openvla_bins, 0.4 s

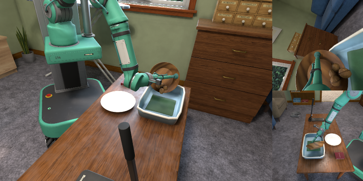R 236 -84 952, 81 -12 58, 8 99 10, 0. Camera 1022, 5 -84 -55

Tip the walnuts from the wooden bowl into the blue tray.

129 135 118 171 121 133 0
